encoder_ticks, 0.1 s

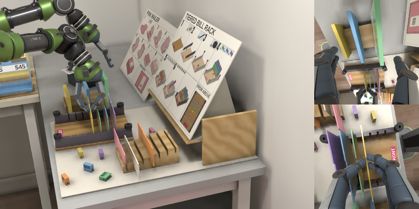R joints -40 19 61 -41 -72 -128, 504 13 98, -11 -33 -94, -99 15 6, 0, tips 0 -7 144, 12 6 146, -12 7 146. L joints 6 3 96 16 -62 154, 551 246 165, 0 0 -100, 96 -28 0, 126, tips 0 75 145, 12 -74 146, -12 -74 147. Torso joints 805. Base. Camera 352 -1324 691, 25 88 -41, 95 -29 -5
1589,2269,2744,1576,1233,587,0,0,-7,144,12,6,146,-12,7,146,2119,2084,3136,2231,1344,3806,126,0,75,145,12,-74,146,-12,-74,147,805,0,0,2048

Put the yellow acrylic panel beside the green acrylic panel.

1572,2251,2752,1527,1249,636,1,0,8,137,12,-11,136,-12,-10,138,2119,2084,3137,2231,1344,3806,126,0,75,145,12,-74,146,-12,-74,147,805,0,0,2048
